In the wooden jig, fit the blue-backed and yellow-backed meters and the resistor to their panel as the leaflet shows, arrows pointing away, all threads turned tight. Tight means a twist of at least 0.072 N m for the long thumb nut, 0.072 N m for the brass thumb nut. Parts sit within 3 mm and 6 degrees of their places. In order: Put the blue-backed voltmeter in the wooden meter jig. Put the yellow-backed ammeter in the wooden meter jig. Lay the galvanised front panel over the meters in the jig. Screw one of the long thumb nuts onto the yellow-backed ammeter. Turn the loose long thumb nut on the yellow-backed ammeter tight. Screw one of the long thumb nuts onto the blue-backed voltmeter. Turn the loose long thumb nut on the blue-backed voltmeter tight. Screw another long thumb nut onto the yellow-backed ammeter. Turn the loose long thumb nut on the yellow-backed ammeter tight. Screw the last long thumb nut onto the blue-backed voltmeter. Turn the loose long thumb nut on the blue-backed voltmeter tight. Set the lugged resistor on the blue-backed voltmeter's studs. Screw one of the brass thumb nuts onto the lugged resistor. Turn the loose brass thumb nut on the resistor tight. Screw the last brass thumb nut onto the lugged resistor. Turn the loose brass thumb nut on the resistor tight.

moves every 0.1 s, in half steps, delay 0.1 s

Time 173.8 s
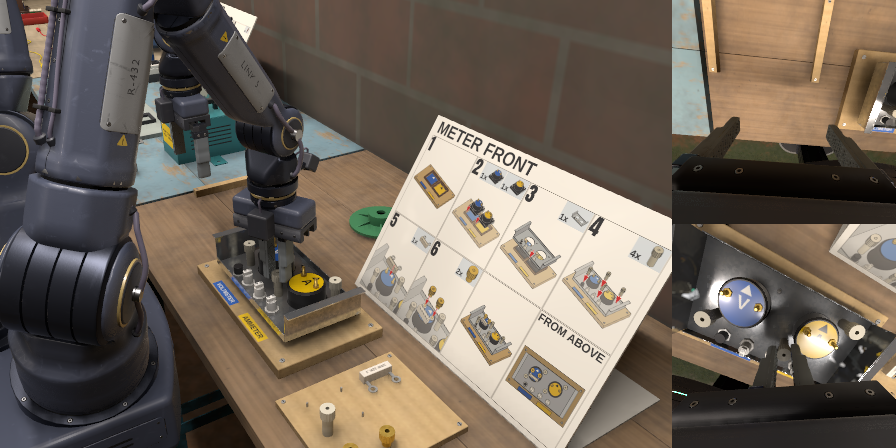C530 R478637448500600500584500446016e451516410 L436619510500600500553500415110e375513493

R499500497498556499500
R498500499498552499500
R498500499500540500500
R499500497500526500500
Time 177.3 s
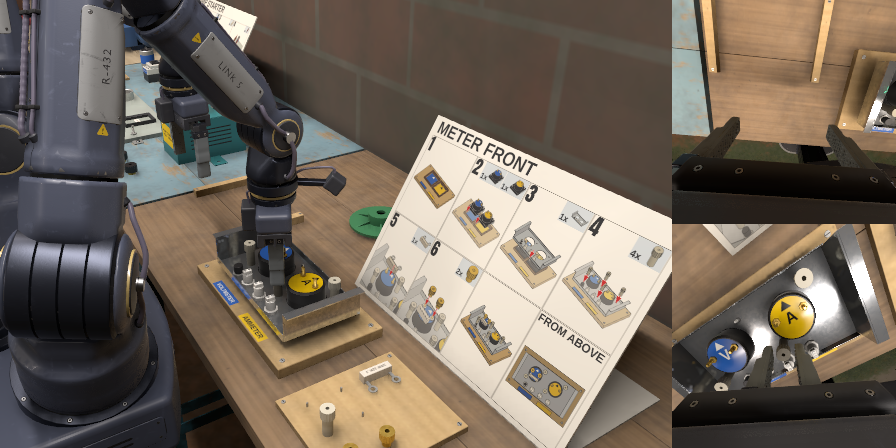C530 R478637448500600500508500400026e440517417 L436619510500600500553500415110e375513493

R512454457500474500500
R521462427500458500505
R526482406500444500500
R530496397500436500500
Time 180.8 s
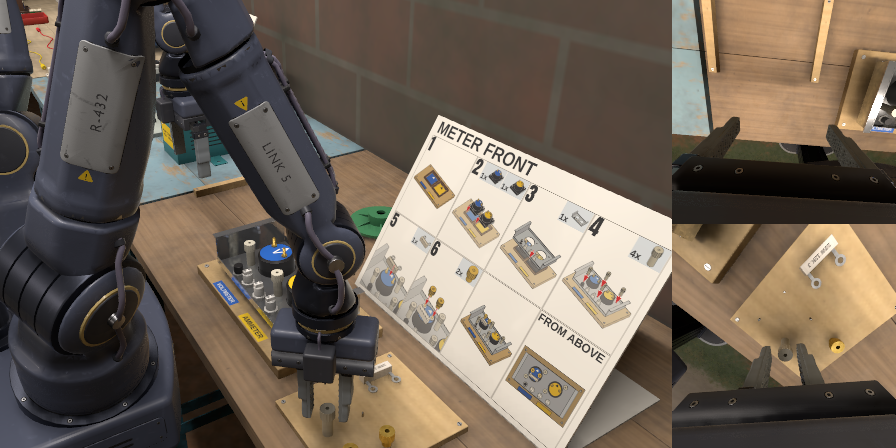C530 R497644386500600500599500484031e465514378 L436619510500600500553500415110e375513493

hold
hold
hold
hold
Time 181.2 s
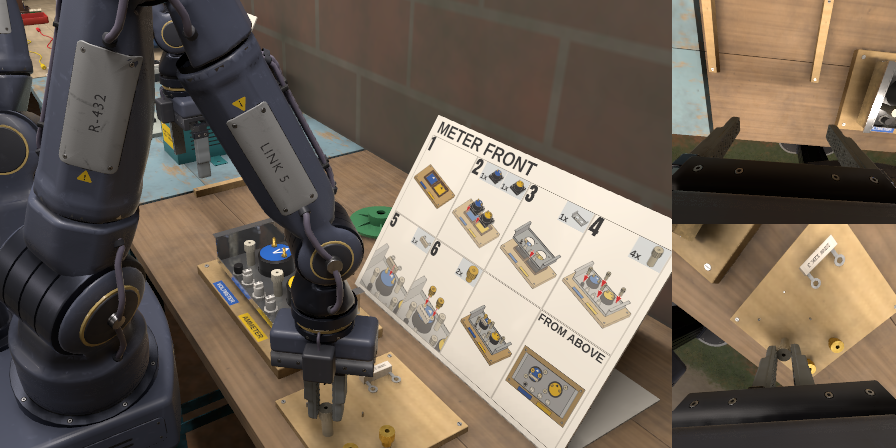C530 R497644386500600500599500484017e465514378 L436619510500600500553500415110e375513493

hold
hold
R498482499500496500500
R498460499500490500500
R499428502500482500500
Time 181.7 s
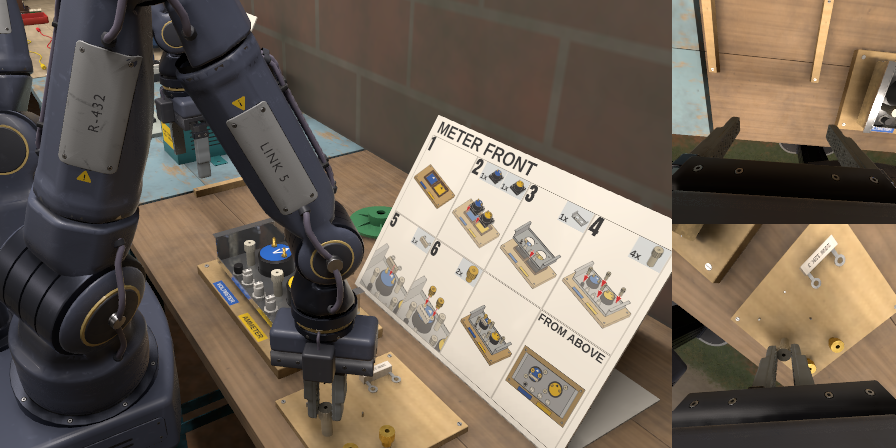C530 R497642386500600500599500485017e463514377 L436619510500600500553500415110e375513493

R497408508500470500500
R494418537500446500500
R491442569497424501500
R486470597497408501500
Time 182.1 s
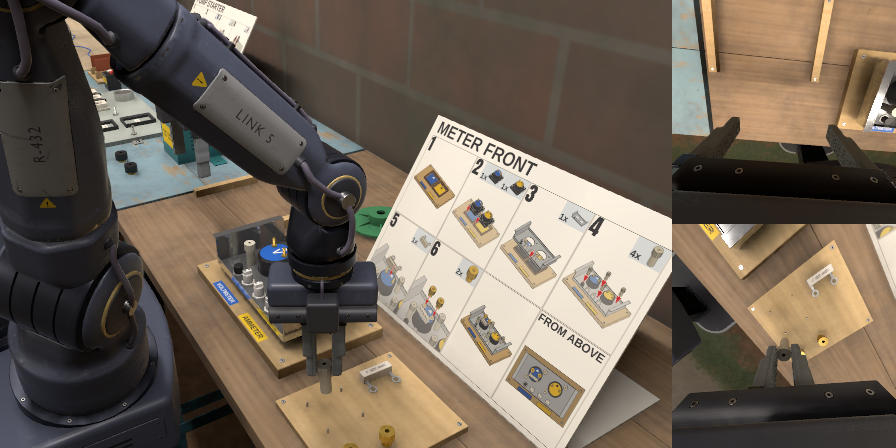C530 R496627390501600501600499508017e450513357 L436619510500600500553500415110e375513493

R483488612500402500500
R480498617502398501500e515488595
R480500617502398501500e513492597
R481498618502398501500
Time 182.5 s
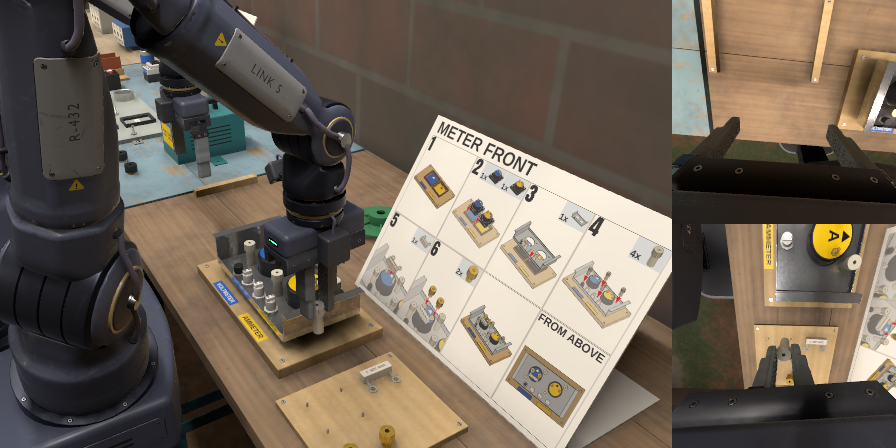C530 R494623411500600499573501568017e453511370 L436619510500600500553500415110e375513493

R483498617503398499500
R483500617503398499500
R481500618502398501500
R481500618502398501500
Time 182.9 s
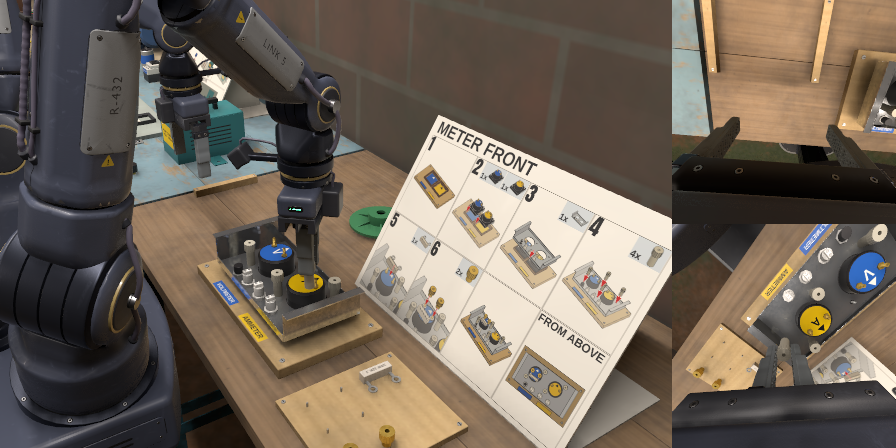C530 R490623435501600499510501600017e456512387 L436619510500600501553500415110e375513493

R484502615502400501500e524522575
R486518602502400501500e527528574
R488536581502406501500
R494544544502430501500
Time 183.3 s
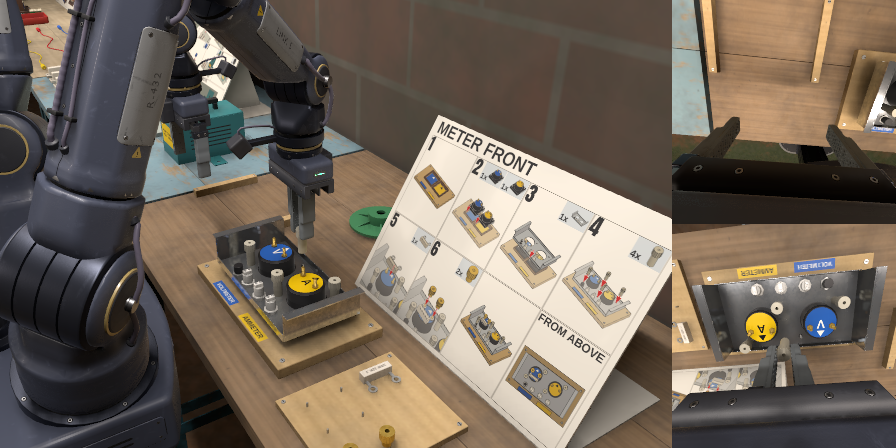C530 R487624458500600499441501581017e462516403 L436619510500600500553500415110e375513493

R497542515503458499500e538522519
R500524500503482499500
R499508497
hold
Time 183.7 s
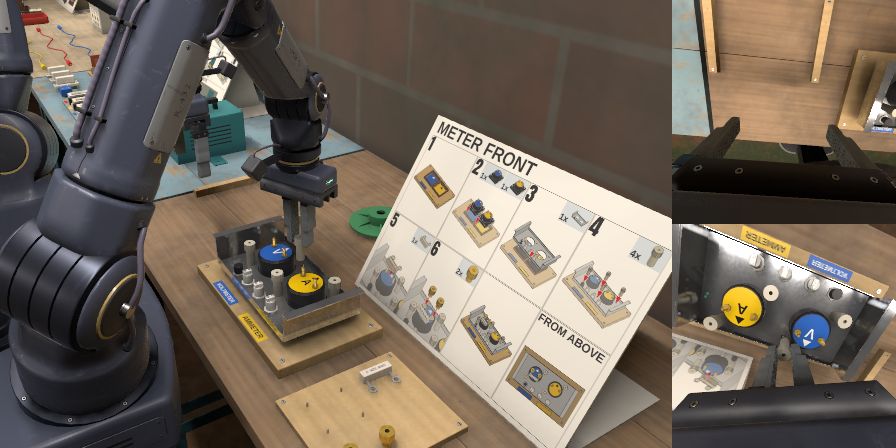C530 R486632464500600500417500555017e468521409 L436619510500600500553500415110e375513493

hold
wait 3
R501498496
hold
hold
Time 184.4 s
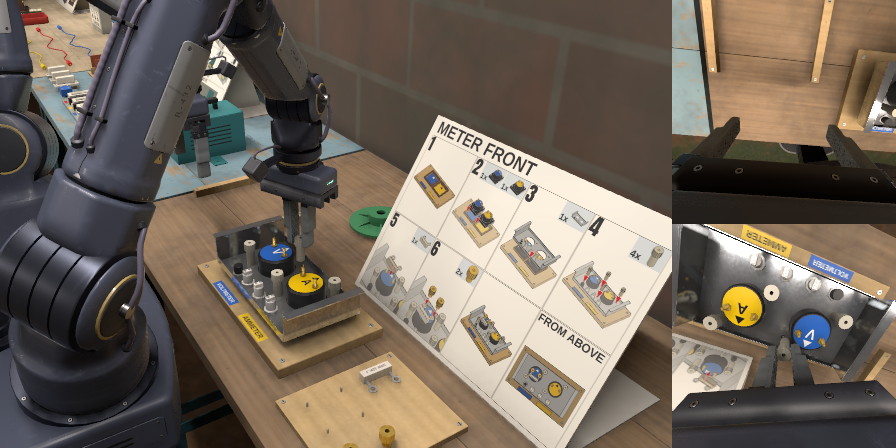C530 R486632464500600500416500555017e469521409 L436619510500600500553500415110e375513493

hold
R498500499
R500504500
R500506500e512508501
R500508500e516508499
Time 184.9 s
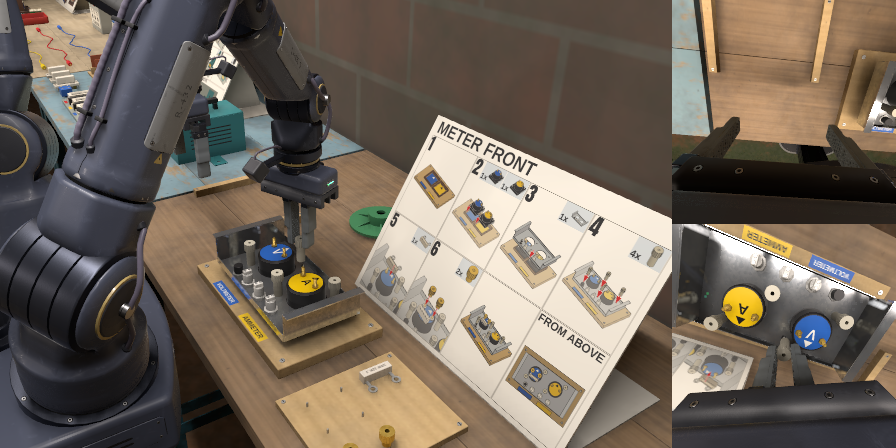C530 R486632464500600500417500555017e469521409 L436619510500600500553500415110e375513493

R500510500e514508500
R498510499
R499510497
R498508499
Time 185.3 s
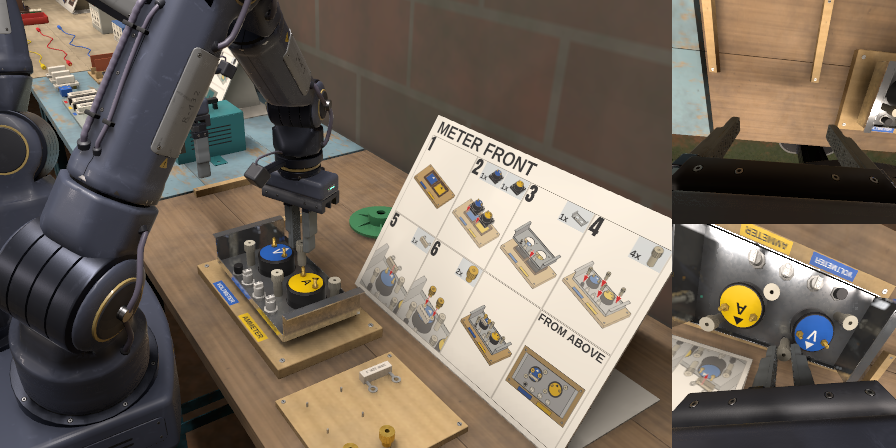C530 R486635464500600500417500555017e471522409 L436619510500600500553500415110e375513493

R498512499
R498510499
R498508499e512506501
hold
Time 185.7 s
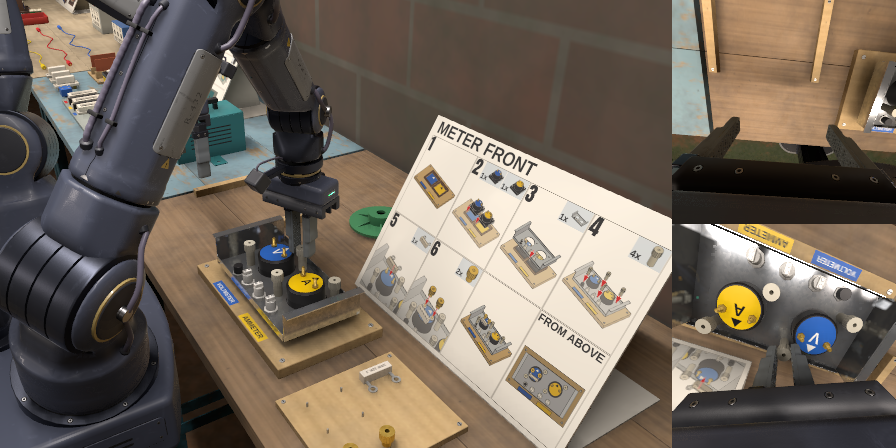C530 R486637464500600500417500555017e472523410 L436619510500600500553500415110e375513493

hold
R498500499
hold
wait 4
R498500499500544500500
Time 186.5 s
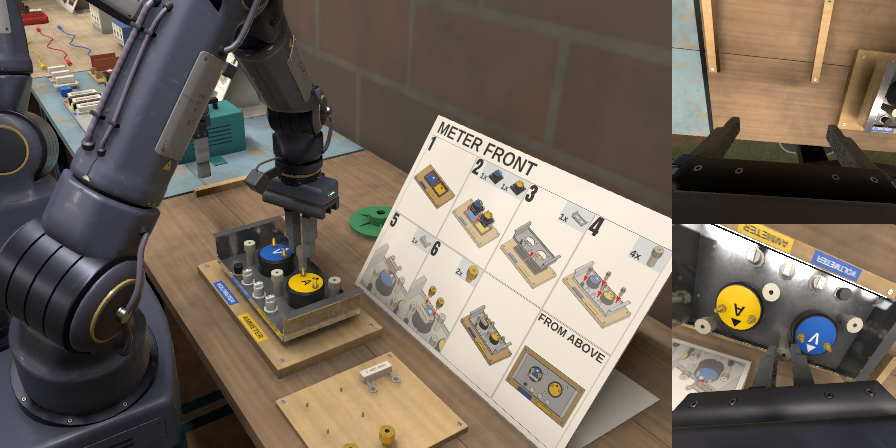C530 R486637464500600500417500555016e473524410 L436619510500600500553500415110e375513493

R498500499502590501500
R499500497503614499500e464490521
R499500497501616498500
R499500497500618500500
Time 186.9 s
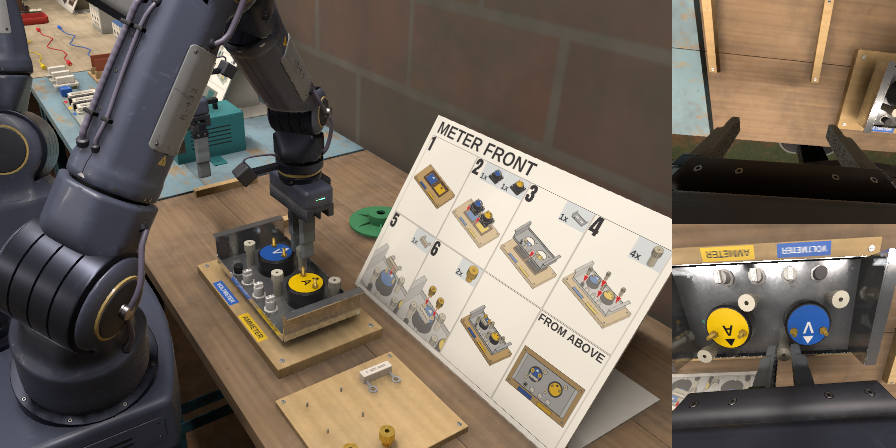C530 R486637464500600500453500588016e469522412 L436619510500600500553500415110e375513493

R499500497500614500500
R498500496500614500500e457498526
R498500496500616500500
R498500496498614499500
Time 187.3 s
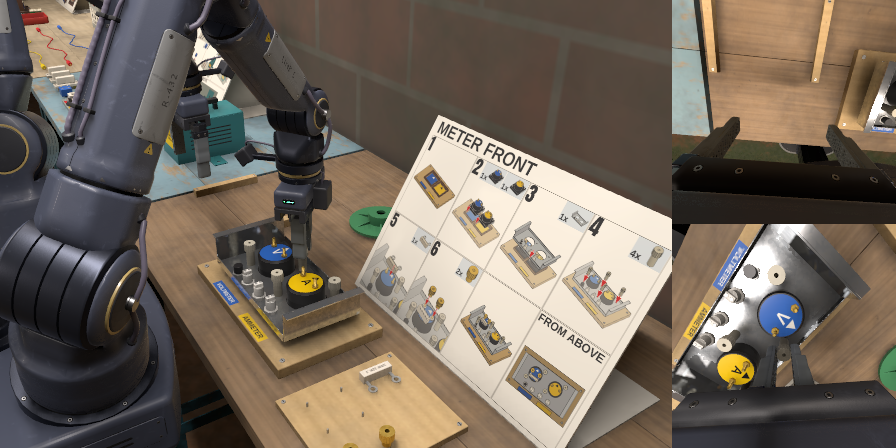C530 R486637464500600500534500594016e461521417 L436619510500600500553500415110e375513493

R498500496498614499500
R498500496500616500500e454506531
R498500496500616500500
R497500498498616499500
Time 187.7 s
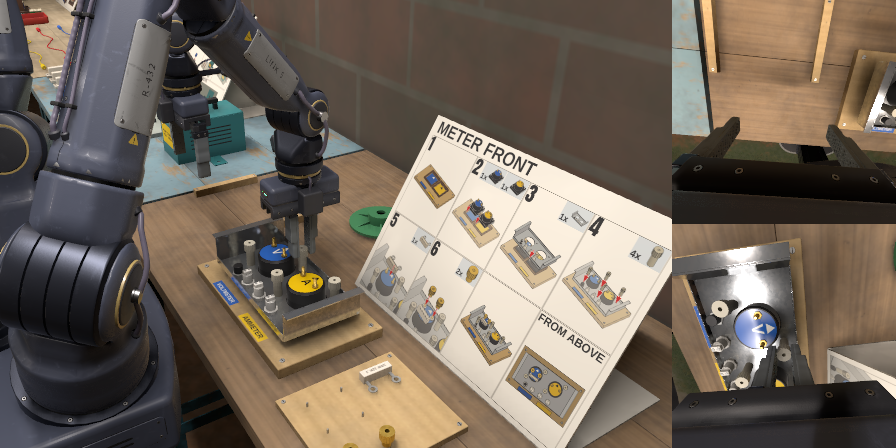C530 R486637464500600501592500540016e452521422 L436619510500600500553500415110e375513493

R497500498498612499500
R497500498500616500500
R497500498500614500500e453518533
R497500498500616500500
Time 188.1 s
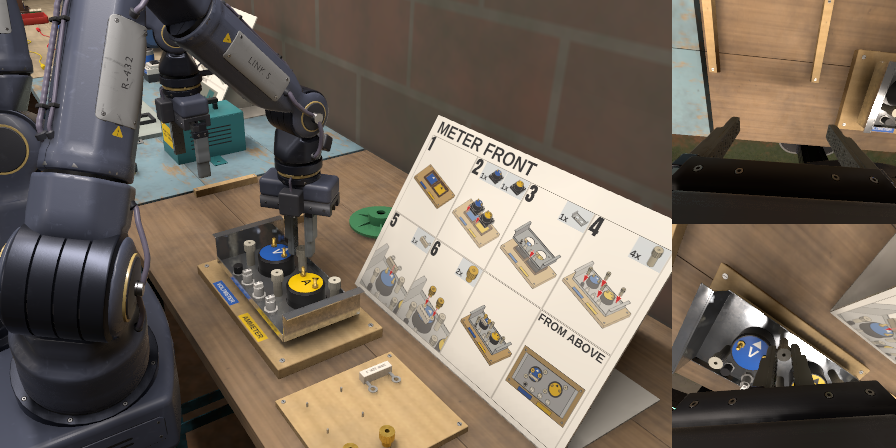C530 R486637464500600501592500460016e443523428 L436619510500600500553500415110e375513493

R497500498499614502500
R497500498499616502500e453528536
R497500498500612500500
R497500498500616500500
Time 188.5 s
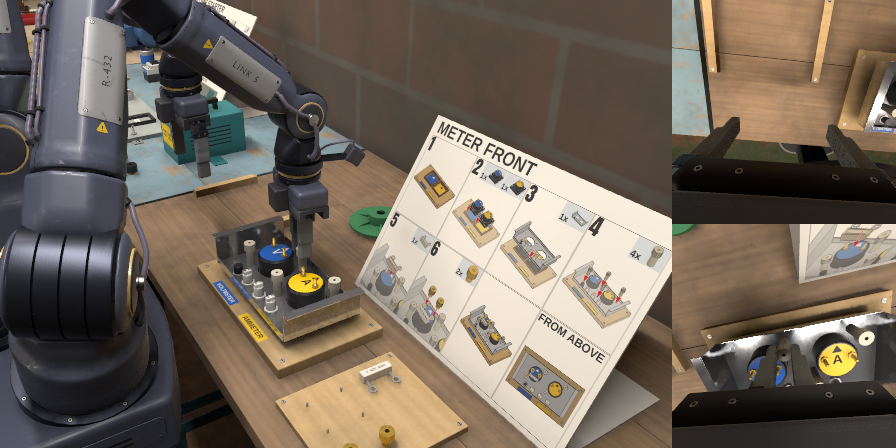C530 R486637464500600500532500405016e434528434 L436619510500600500553500415110e375513493

R497500498500614500500
R497500498499614502500e459538535
R497500498499616502500
R497500498499614502500
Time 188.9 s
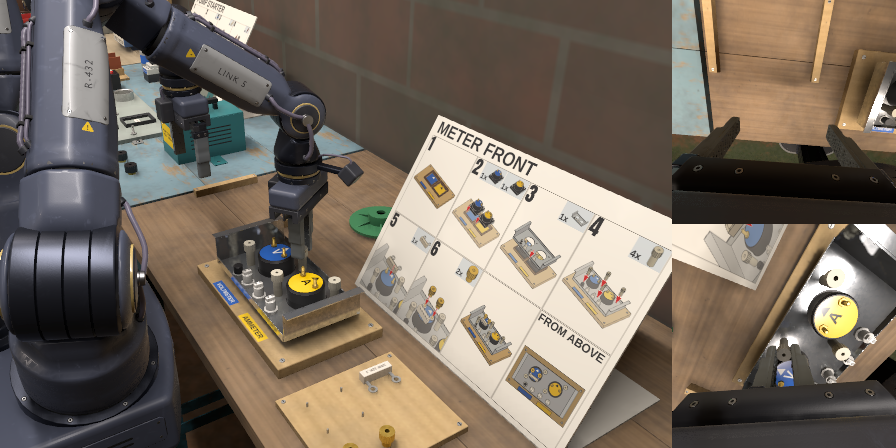C530 R486637464500600501452501412016e425534441 L436619510500600500553500415110e375513493

R497500498500614500500e469542527
R497500498497616501500
R497500498499608502510
R497500498499558502508
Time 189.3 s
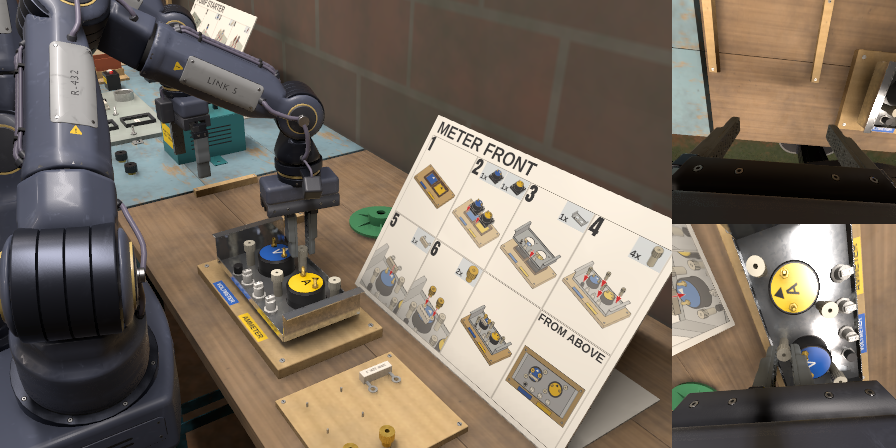C530 R486637464500600500403501475016e419543446 L436619510500600500553500415110e375513493

R497500498500498500500
R497500498500442500500e511486491
R499500497500406500500
R499498497500390500500
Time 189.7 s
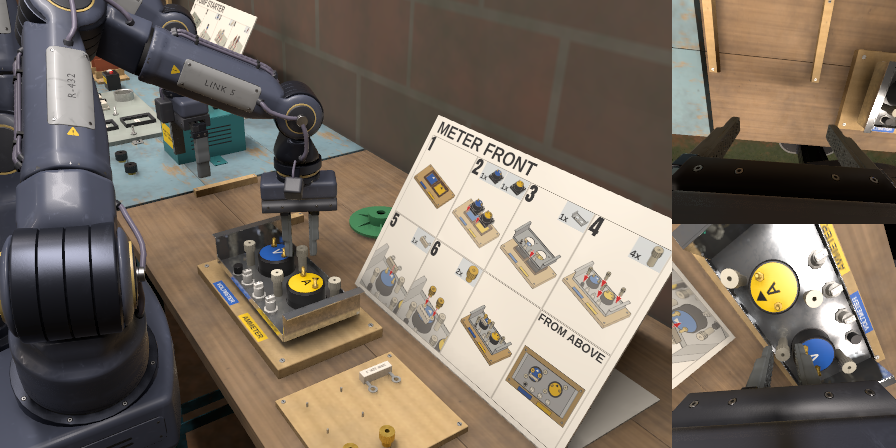C530 R486637465500600500401500484024e418543447 L436619510500600500553500415110e375513493

R499498497500386500500e531462476
R499498497500388500500
R499498497500384500500
R499498497500386500500e537468475
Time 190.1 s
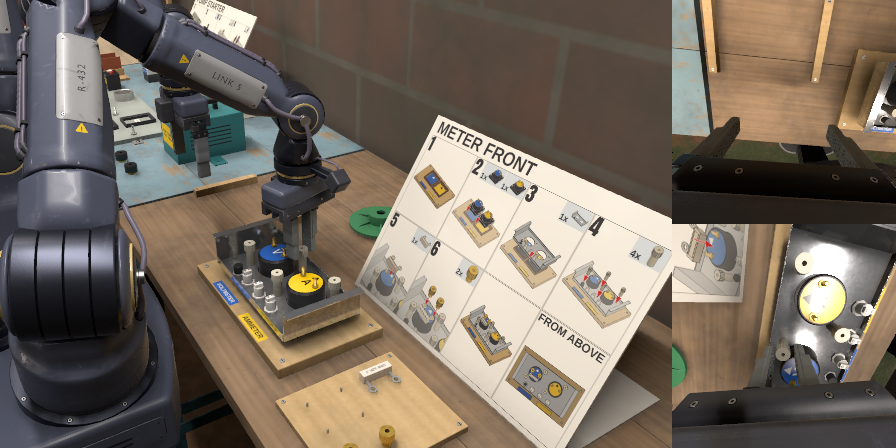C530 R486637465500600500451500413024e426534440 L436619510500600500553500415110e375513493

R499498497500390500500
R498498499500388500500
R500498500500386500500e542474471
R499498497500388500500
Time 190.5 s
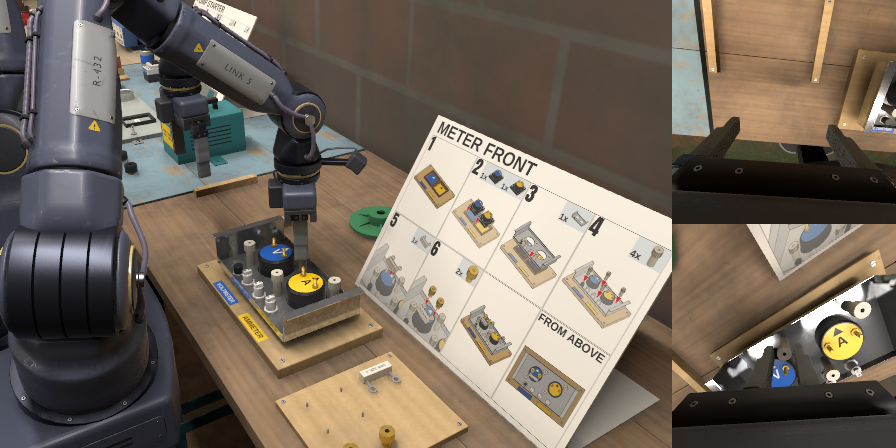C530 R486637465500600500518500402024e432529436 L436619510500600500553500415110e375513493

R499498497500388500500
R499498497500390500500e541482472
R499500497500388500500
R499500497500390500500
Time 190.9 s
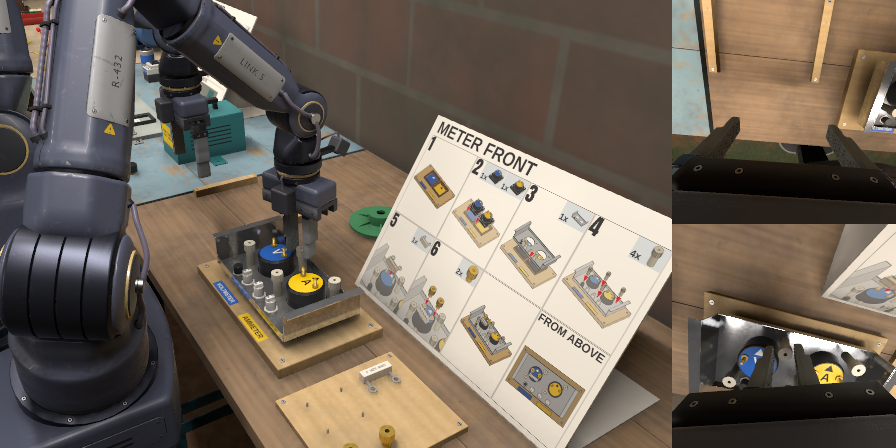C530 R486637465500600500584500445024e441524430 L436619510500600500553500415110e375513493

R499498497500386500500e544488472
R499498497500388500500
R498498499500388500500
R501498498502390501500e540496474
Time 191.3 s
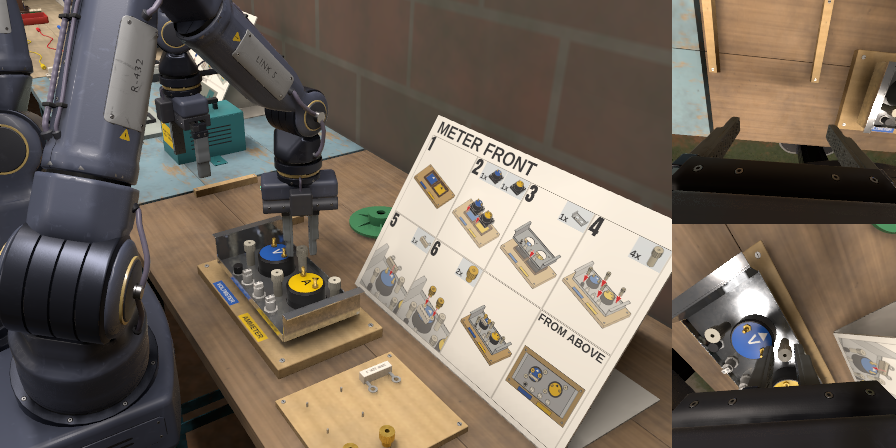C530 R486637464500600500595500532024e452521422 L436619510500600500553500415110e375513493

R501498498502390501500
R499500497500388500500
R498498499501388498500
R498498499501386498500
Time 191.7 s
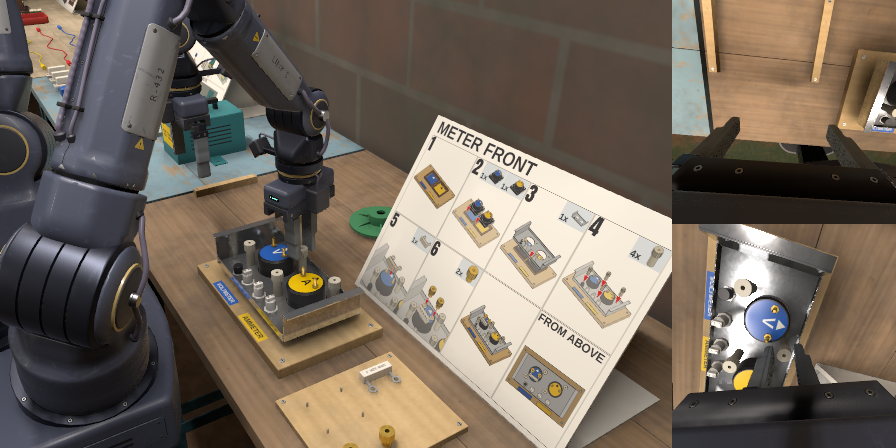C530 R486637465500600500553500585024e458521418 L436619510500600500553500415110e375513493

R499498497500388500500e536502479
R499498497500388500500
R498500499500386500500
R499500497500390500500e534508479
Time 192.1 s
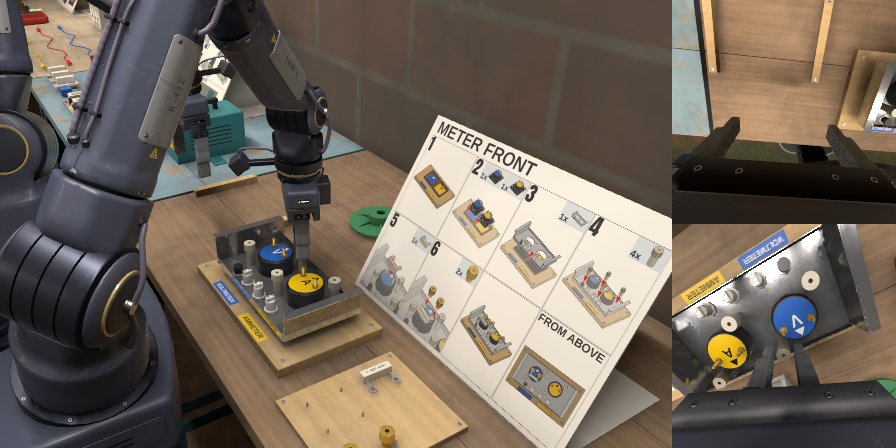C530 R486637465500600500474500597024e466522413 L436619510500600500553500415110e375513493

R499498497500396500475
R499498497500428500500
R498498499500468500500
hold
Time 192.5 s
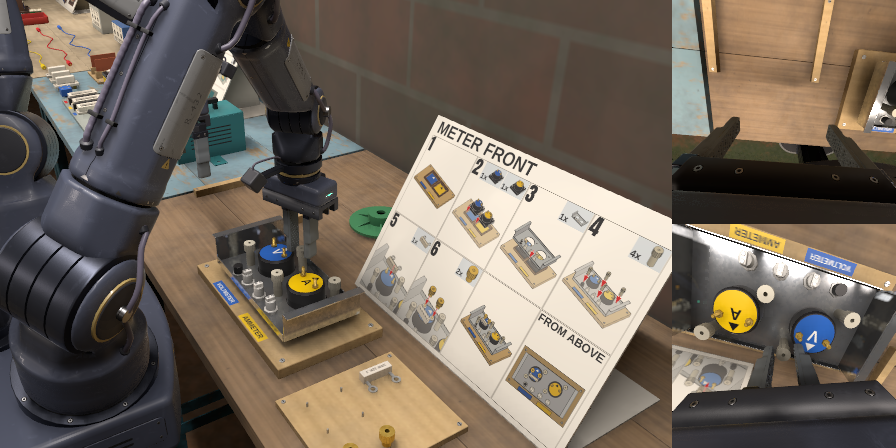C530 R486637464500600500419500558022e472523410 L436619510500600500553500415110e375513493

R498500499502498501500
hold
hold
hold
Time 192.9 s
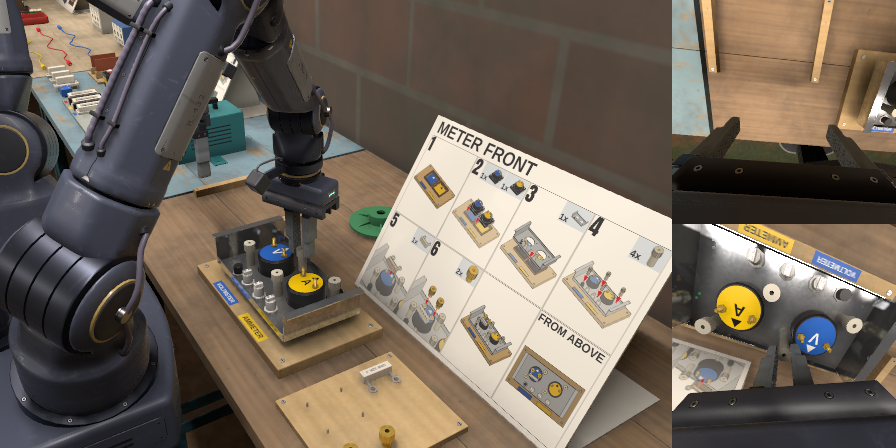C530 R486637464500600500416500555016e473523409 L436619510500600500553500415110e375513493

hold
R498500499500546500500
R498500499500592500500e469492520
R498500499500612500500
R498500499500616500500
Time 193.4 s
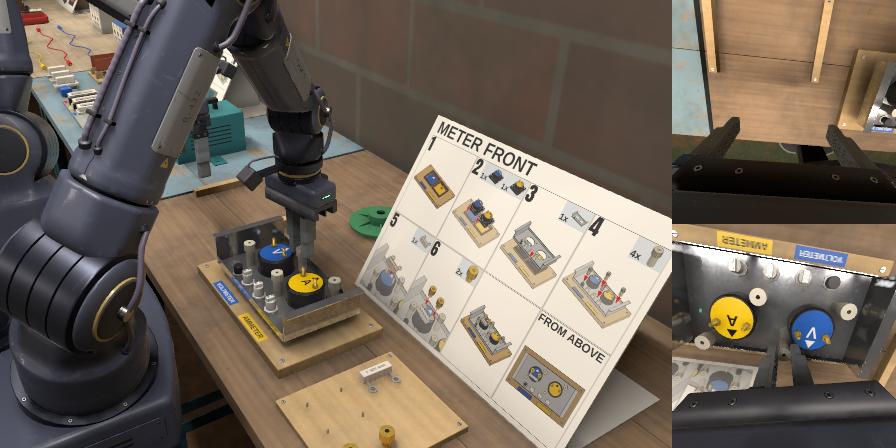C530 R486637464500600500437500577016e470523411 L436619510500600500553500415110e375513493

R498500499500616500500
R498500499500614500500e460496526
R498500499500614500500
R498500499500616500500
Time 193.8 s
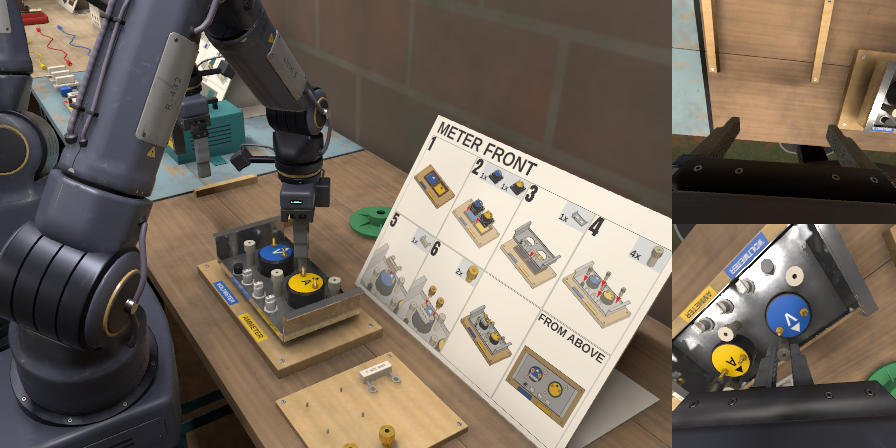C530 R486637464500600500514500599016e462521416 L436619510500600500553500415110e375513493

R498500499500616500500e456502528
R498500499500614500500
R497500498500616500500
R497500498500614500500
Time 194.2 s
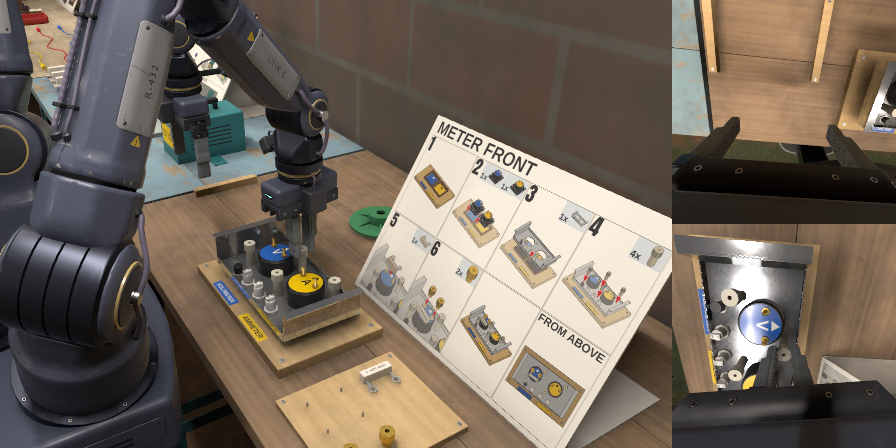C530 R486637464500600500582500557016e454521421 L436619510500600500553500415110e375513493

R497500498500614500500e456510533
R497500498499616502500
R497500498499616502500
R497500498499614502500e455520534
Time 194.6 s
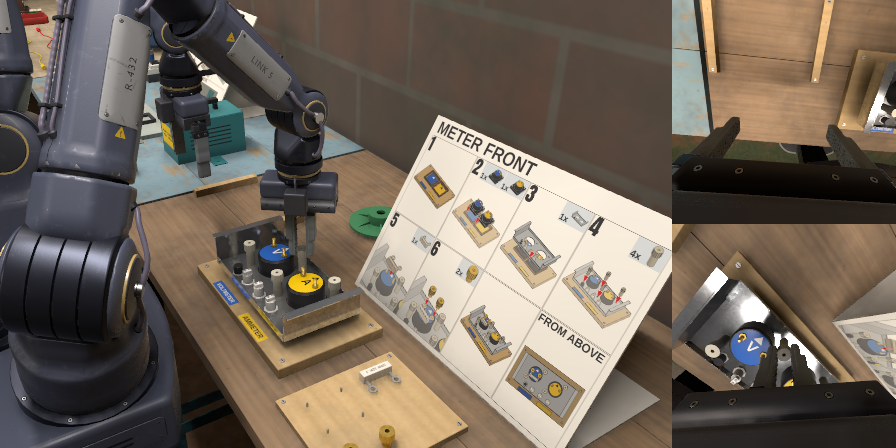C530 R486637464500600501598500478016e445523427 L436619510500600500553500415110e375513493

R497500498500614500500
R497500498500614500500
R497500498500614500500
R496500499499614502500e456530535
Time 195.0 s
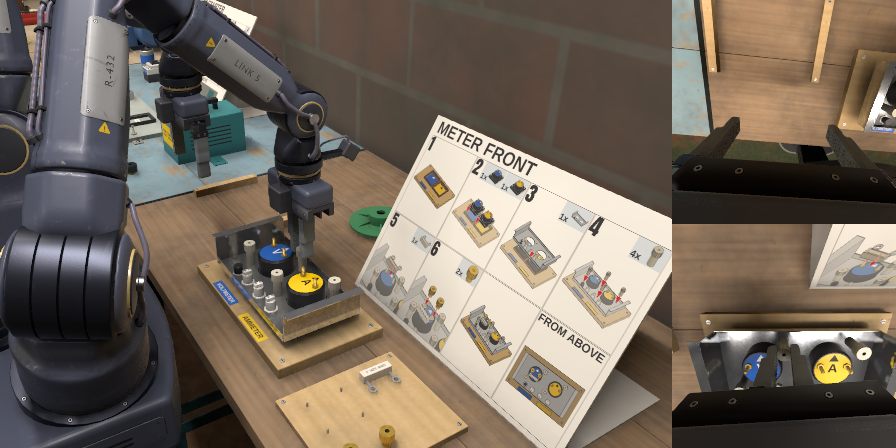C530 R486637464500600500551500414016e436527433 L436619510500600500553500415110e375513493

R496500499499616502500
R496500499500614500500
R496500499500614500500e462536530
R496500499500614500500
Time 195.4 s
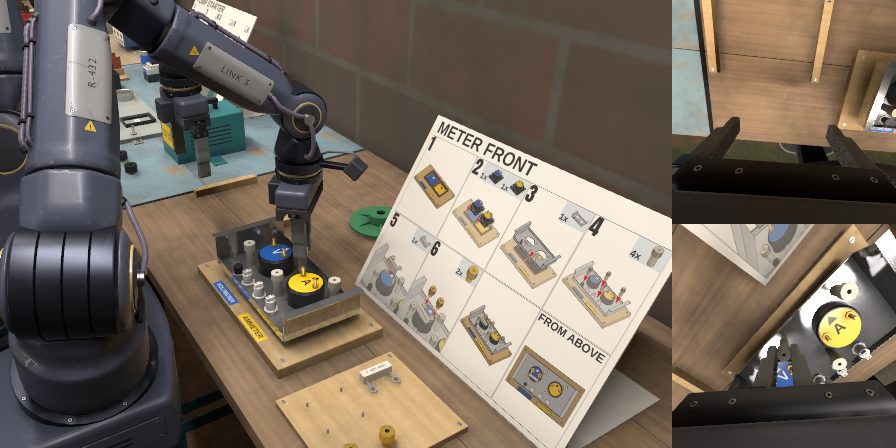C530 R486637464500600500471500404016e427533439 L436619510500600500553500415110e375513493

R496500499500616500500e464542531
R496500499502614501500
R496500499501614503500e472542527
R496500499499606502510
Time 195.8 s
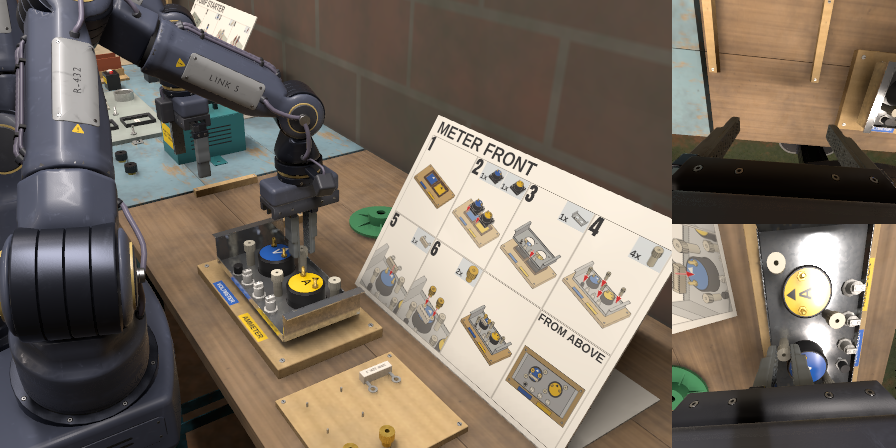C530 R486637464501600500410501456016e420540445 L436619510500600500553500415110e375513493

R496500499499558502509
R496500499500500500500
R496500499500444500500
R499500497500406500500e524470483
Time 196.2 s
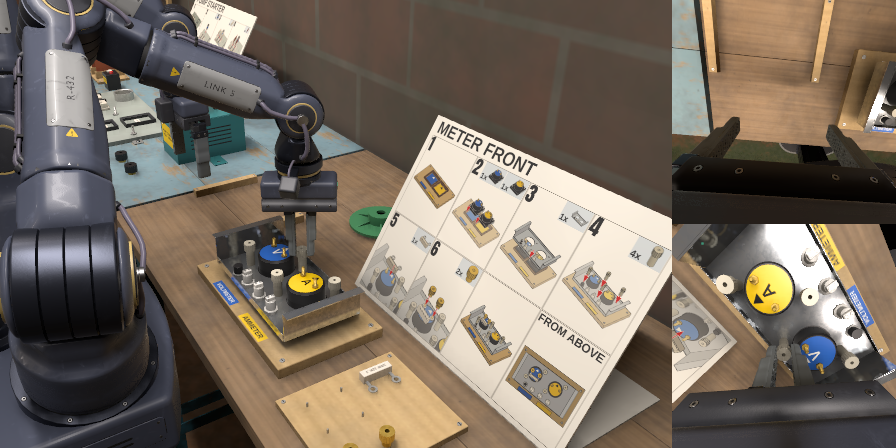C530 R486637465500600500400500498024e417545448 L436619510500600500553500415110e375513493

R501500496501388503500
R501498496499386502500
R499498494500386500500e531464476
R499498497500386500500
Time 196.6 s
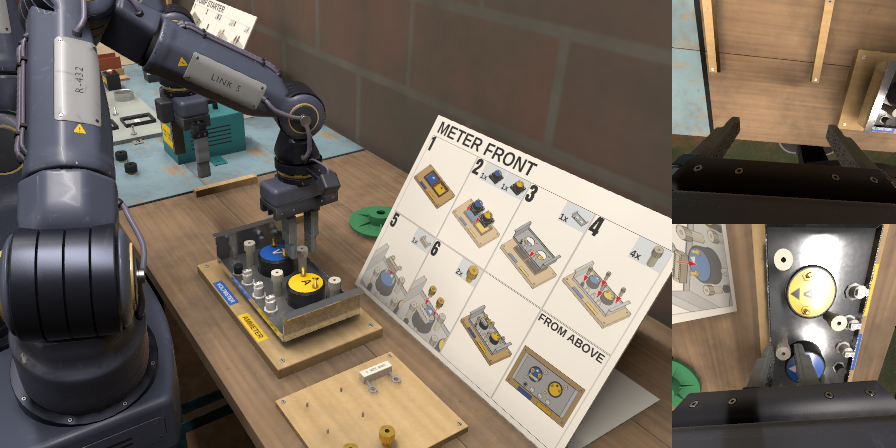C530 R486637465500600500426500433025e422538443 L436619510500600500553500415110e375513493

R499500497500388500500
R501500498500386500500
R499498497502388501500e538472470
R498498499502388501500
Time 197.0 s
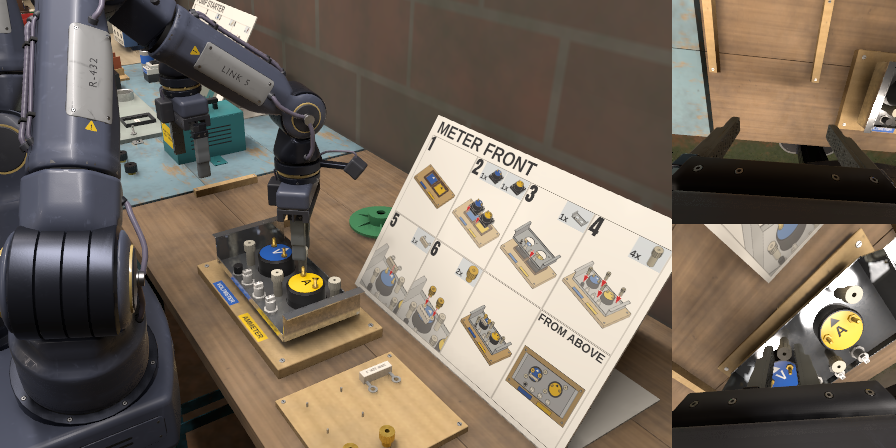C530 R486637464500600500498500400025e430531438 L436619510500600500553500415110e375513493

R499498497500388500500
R499498497500386500500
R499498497500386500500e541480472
R499500497500390500500
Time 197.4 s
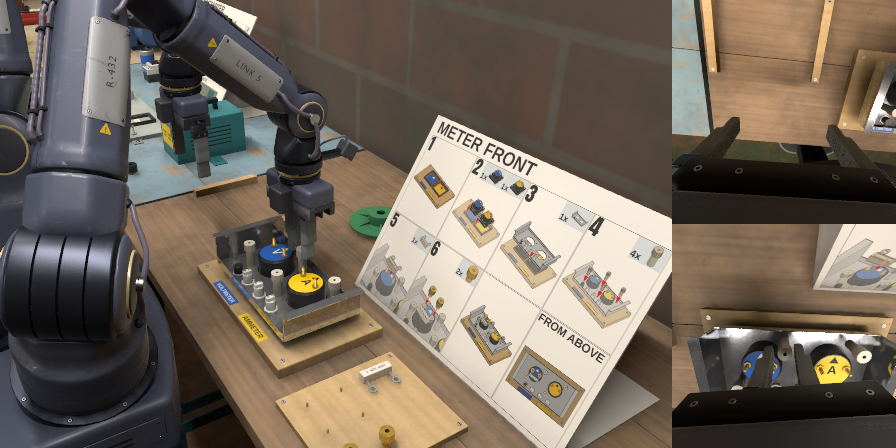C530 R486637464500600500571500430025e439526431 L436619510500600500553500415110e375513493

R499500497500388500500
R499498497500386500500
R500498500502386501500e541490472
R498498499502388501500
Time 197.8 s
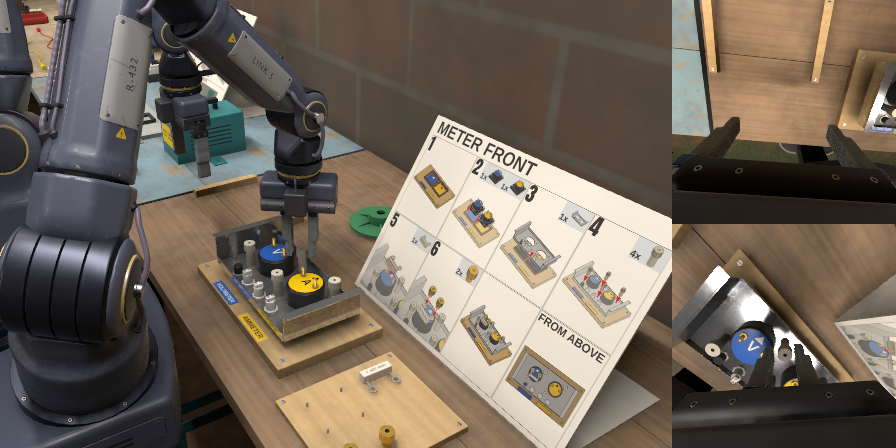C530 R486637464500600500600500501025e448522425 L436619510500600500553500415110e375513493

R499498497500388500500
R499498497501386498500
R499500497501388498500e538498477
R499500497500388500500
